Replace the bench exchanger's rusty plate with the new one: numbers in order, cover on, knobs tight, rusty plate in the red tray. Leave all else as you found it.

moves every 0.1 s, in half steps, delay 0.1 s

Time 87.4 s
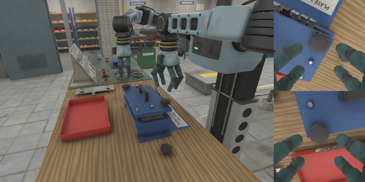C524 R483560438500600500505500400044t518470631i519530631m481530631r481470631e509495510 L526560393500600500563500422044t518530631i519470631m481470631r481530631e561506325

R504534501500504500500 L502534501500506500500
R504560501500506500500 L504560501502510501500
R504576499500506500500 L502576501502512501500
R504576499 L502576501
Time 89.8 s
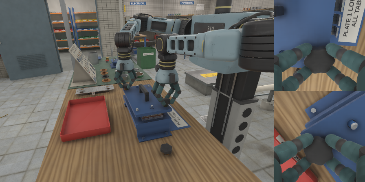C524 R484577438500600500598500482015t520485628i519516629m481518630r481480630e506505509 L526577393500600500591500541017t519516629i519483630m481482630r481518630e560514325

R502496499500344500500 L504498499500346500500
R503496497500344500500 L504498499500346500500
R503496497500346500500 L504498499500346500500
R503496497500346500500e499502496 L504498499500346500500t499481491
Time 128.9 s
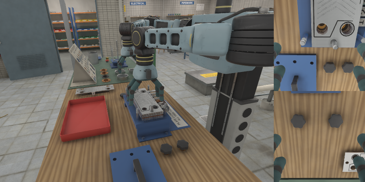C524 R487567475501600500403501475103t519441631i519559631m481559631r481441631e524509542 L505570388500600499597500525102t519559631i519440631m481440631r481560631e556512329

L515504593
L511506554
hold
L506502510
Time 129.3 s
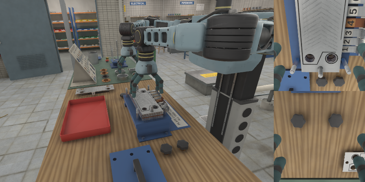C524 R487567476501600500403501475103t519441631i519559631m481559631r481441631e524510542 L507570403500600499597500525102t519559631i519440631m481440631r481560631e547512338

hold
hold
hold
L502522499
L502546499
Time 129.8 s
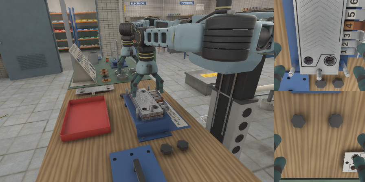C524 R487567475501600500403501475103t519441631i519559631m481559631r481441631e524510542 L508571404500600500597500525102t519559631i519440631m481440631r481560631e547512339

L502574499
L502588499
L502580499
L502560499
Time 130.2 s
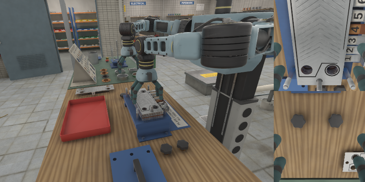C524 R487567475501600500403501475103t519441631i519559631m481559631r481441631e524510542 L507580404501600500597499525102t519559631i519440631m481440631r481560631e546516339

L504536499
hold
hold
hold
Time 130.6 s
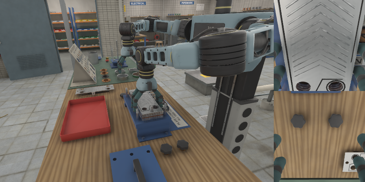C524 R487567475501600500403501475103t519441631i519559631m481559631r481441631e524510542 L508588404500600500597500525102t519559631i519440631m481440631r481560631e546520339

Lt500493500i500506500m500506500r500494500
Lt500487500i500512500m500512500r500488500
Li500512500m500512500r500488500
Lt500495501i500505501m500505501r500495501
L501500498499500502500t500488501i500518501m500518501r500482501
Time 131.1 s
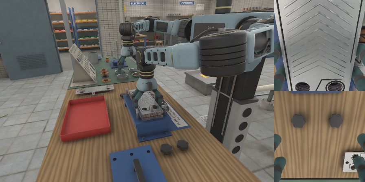C524 R487567475501600500403501475103t519441631i519559631m481559631r481441631e524510542 L508588404501600500597499525087t519551630i519448631m481448631r481551631e546520339

Lt500476500i500535498m500535498r500465498
Lt500469498i500545494m500545494r500455494
L502498499501500502500r500455493
L502496499503500503500
L502490499505500503500
L502484499507500504500
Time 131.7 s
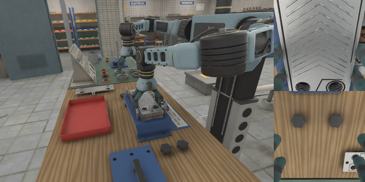C524 R487567475501600500403501475103t519441631i519559631m481559631r481441631e524510542 L508588404500600501597500525083t519549631i519450632m481450632r481550632e547520339

L502472499507500504500
L502462499508500502500
L502466499
L502474499
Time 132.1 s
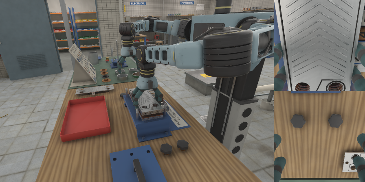C524 R487567475501600500403501475103t519441631i519559631m481559631r481441631e524510542 L508585404499600504597500525083t519549631i519450632m481450632r481550632e548519337

hold
hold
hold
hold
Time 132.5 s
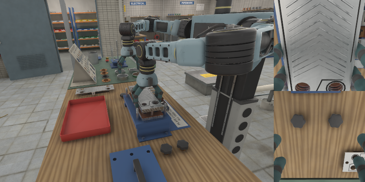C524 R487567475501600500403501475103t519441631i519559631m481559631r481441631e524510542 L507583404499600505597500525083t519549631i519450632m481450632r481550632e548518336

L504478499
L502462499
L502448501504500501500
L502446499
L506452485
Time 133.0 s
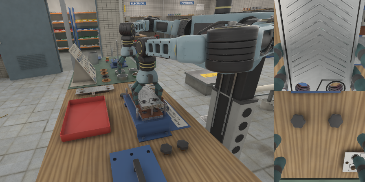C524 R487567475501600500403501475103t519441631i519559631m481559631r481441631e524510542 L507578404499600505597500525083t519549631i519450632m481450632r481550632e549517336

R503500495 L510460463
R509502480 L513474425
R515502456 L519486389e571490434
R526506422 L524492362
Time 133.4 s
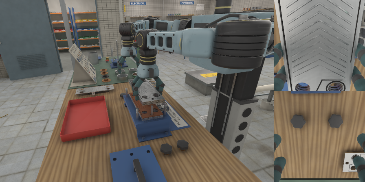C524 R487568475501600500403501475103t519441631i519559631m481559631r481441631e524510542 L508572399499600506597500525083t519549631i519450632m481450632r481550632e552514332

R536508394e444484428 L527496350
R541510374 L528496346
R545512369 L526496346
R545514367 L526498346
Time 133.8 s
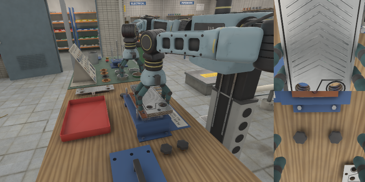C524 R491569460501600500403501475103t519441631i519559631m481559631r481441631e516508532 L511572376498600506597500525083t519549631i519450632m481450632r481550632e568514320

R545514367 L526496346
R545512367 L527496348
R544512371 L526496354
R539510388 L524496376
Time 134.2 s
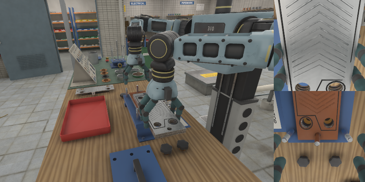C524 R498571439501600501403501475103t519441631i519559631m481559631r481441631e507507514 L515572351498600507597500525083t519549631i519450632m481450632r481550632e584515313

R530508415498500501500 L518496406
R519504449 L512496445
R510502478 L507494475
hold
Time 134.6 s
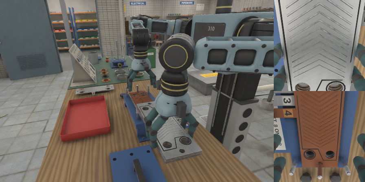C524 R503573422500600501403501475103t519441631i519559631m481559631r481441631e504508499 L518572334499600507597500525083t519549631i519450632m481450632r481550632e593516311

L502494501
hold
hold
hold
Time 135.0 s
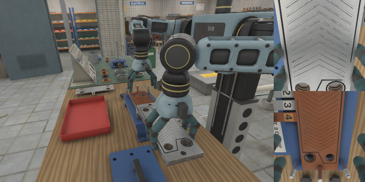C524 R503573422500600500403500475103t519441631i519559631m481559631r481441631e504508498 L518572332499600506597500525083t519549631i519450632m481450632r481550632e594516311

hold
R500500506 L500494506
hold
R498500506
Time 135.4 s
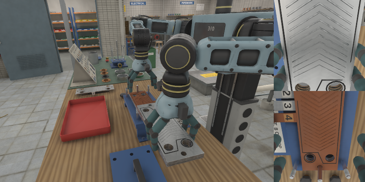C524 R503573421500600500403500475103t519441631i519559631m481559631r481441631e504508498 L518572332499600506597500525083t519549631i519450632m481450632r481550632e594516311

hold
R501498504
hold
hold
R503518503
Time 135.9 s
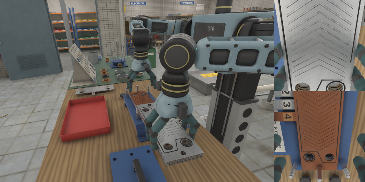C524 R503573422500600500403500475103t519441631i519559631m481559631r481441631e504508498 L518572333499600506597500525083t519549631i519450632m481450632r481550632e593516311

R503542503e498512491
R503566503
R501578502
R503572503
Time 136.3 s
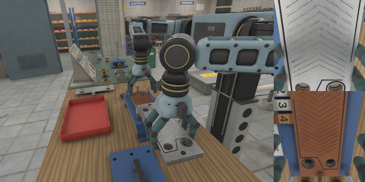C524 R503580422500600500403500475103t519441631i519559631m481559631r481441631e504510497 L518572333499600506597500525083t519549631i519450632m481450632r481550632e593516311

R503556505
R503532505
hold
hold
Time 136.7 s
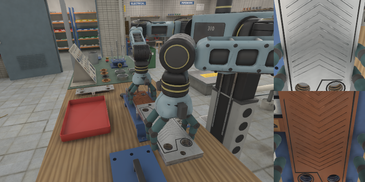C524 R503589422500600500403500475103t519441631i519559631m481559631r481441631e503514496 L518572333499600506597500525083t519549631i519450632m481450632r481550632e593516311

hold
Rt500506500i500494500m500494500r500506500
Rt500512500i500488500m500488500r500512500
Rt500512500i500488500m500488500
Rt500503501i500495501m500495501r500505501
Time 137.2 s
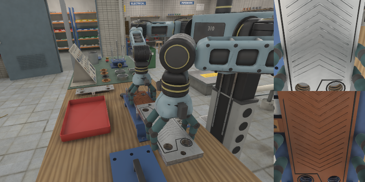C524 R503589422500600500403500475093t519446631i519555631m481555631r481445631e503515496 L518572333499600506597500525083t519549631i519450632m481450632r481550632e593516311

Rt500511501i500482501m500481501r500518501
Rt500522500i500465498m500464498r500535498
Rt500530497i500455493m500454493r500545493
R501492502t500529498
R501484502i500455493
R501472502498500501500
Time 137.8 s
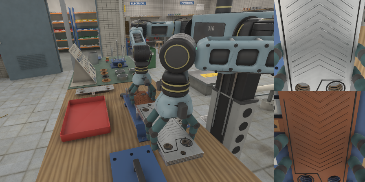C524 R503589422500600500403500475083t519451631i519550632m481550632r481451632e504515496 L518572333499600506597500525083t519549631i519450632m481450632r481550632e593516311

R501466502
R503470503
hold
R501490502
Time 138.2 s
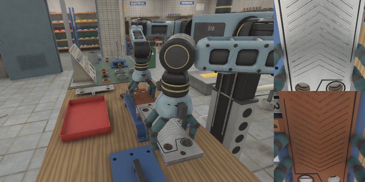C524 R503585422500600499403500475083t519451631i519550632m481550632r481451632e504513497 L518572333499600506597500525083t519549631i519450632m481450632r481550632e593516311

hold
hold
hold
R503478503
R501460502
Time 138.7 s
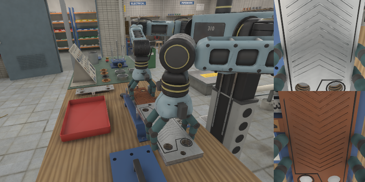C524 R503584422500600499403500475083t519451631i519550632m481550632r481451632e504512497 L518572333499600506597500525083t519549631i519450632m481450632r481550632e593516311

R501446502
R501442504
R491448510
R477460519501502498500
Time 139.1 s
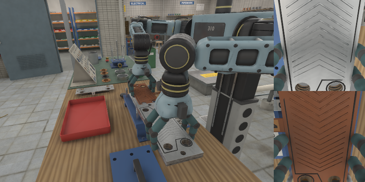C524 R503577422499600499403499475083t519451631i519550632m481550632r481451632e504509498 L518572333499600506597500525083t519549631i519450632m481450632r481550632e593516311

R445476537500504500500
R416488554500508500500
R391494571500510500500
R378498580500510500500
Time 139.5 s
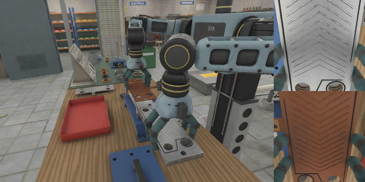C524 R496572426500600499403500477083t519451631i519550632m481550632r481451632e505508503 L518572333499600506597500525083t519549631i519450632m481450632r481550632e593516311

R373498583500510500500
R371498584499512502500
R369498584501512502500
R371498584501512502500
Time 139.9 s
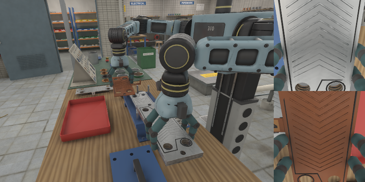C524 R475572439501600499402501483083t519451631i519550632m481550632r481451632e506509509 L518572333499600506597500525083t519549631i519450632m481450632r481550632e593516311

R374498581501510502500e497502487
R381498576501510502500
R403498564499508502500
R427498549499506502500
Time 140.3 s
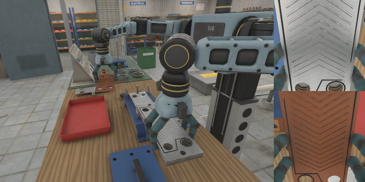C524 R454572451501600500401501489083t519451631i519550632m481550632r481451632e505510509 L518572333499600506597500525083t519549631i519450632m481450632r481550632e594516311

R459498531
hold
hold
hold
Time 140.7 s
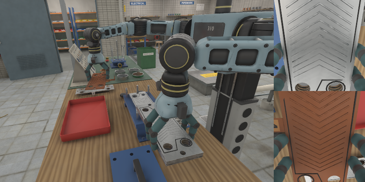C524 R445572457501600500400501491083t519451631i519550632m481550632r481451632e505511506 L518572333499600506597500525083t519549631i519450632m481450632r481550632e594516311

R502498501
hold
hold
B503500505
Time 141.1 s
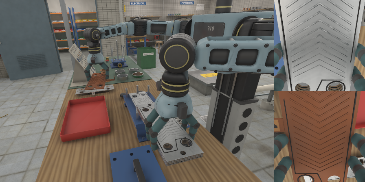C524 R445572457500600500400500491083t519451631i519550632m481550632r481451632e505511506 L518572333499600506597500525083t519549631i519450632m481450632r481550632e594516311

B512499519
B522499537
B529500549
B531500550
